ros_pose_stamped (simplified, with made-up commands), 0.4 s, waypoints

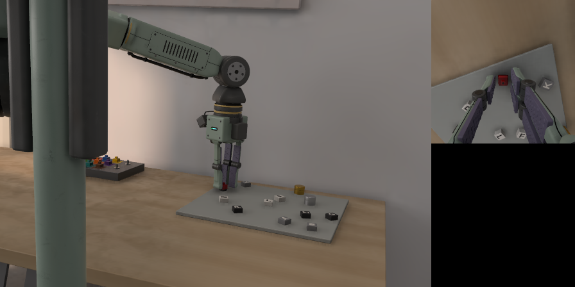R 778 -84 754, 0 0 -100, 92 -40 0, 25. Base. Camera -241 -390 1027, 94 30 -18, 32 -95 6
pose: {position: {x: 0.7776, y: -0.0836, z: 0.7544}, orientation: {x: 0.837, y: 0.548, z: -0.001, w: 0.000}}
gripper: {position: 0.0248}
base: {forward: 0.0000, left: 0.0000, turn_left: 0.000}

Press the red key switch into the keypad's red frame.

pose: {position: {x: 0.7777, y: -0.0836, z: 0.7545}, orientation: {x: 0.837, y: 0.548, z: -0.001, w: 0.001}}
gripper: {position: 0.0000}
base: {forward: 0.0001, left: 0.0000, turn_left: 0.000}
